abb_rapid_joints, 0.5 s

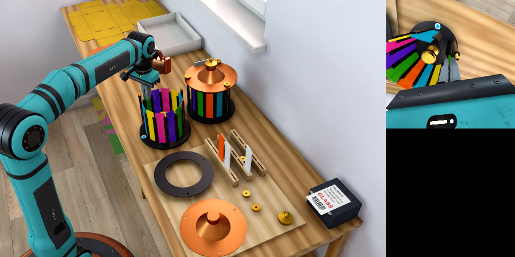R joints -29 -1 101 0 79 7, 572 283 156, 0 0 -100, -37 93 0, 2. Camera 84 -806 1072, 39 62 -68, 83 -56 -3
MoveAbsJ [-28.9,-1.1,101.4,0.1,79.4,7.0], vmax, fine, tool0;
g_MoveTo 2.0;

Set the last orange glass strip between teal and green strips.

MoveAbsJ [-28.9,-1.2,100.7,0.1,80.3,7.0], vmax, fine, tool0;
g_MoveTo 24.0;
